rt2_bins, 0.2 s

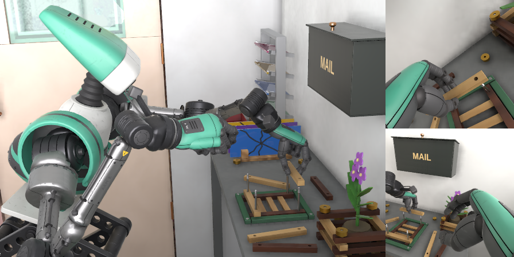R 481 -290 290, 24 66 -71, 90 13 42, 32, tips 15 23 124, 24 70 125, 6 70 125, -10 40 66, -21 39 60. L 671 23 109, 1 0 -100, -98 -18 -1, 14, tips 15 -33 124, 24 -62 126, 6 -62 125, -10 -43 56, -22 -42 51. Base. Camera 552 -1305 641, -11 95 -29, 99 10 -4

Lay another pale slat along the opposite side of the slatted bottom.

0 128 128 128 128 128 128 171 128 128 128 128 128 128 128 128 128 128 128 128 128 128 128 127 128 125 128 130 130 255 128 128 128 128 128 128 128 128 128 128 128 128 128 128 128 128 128 128
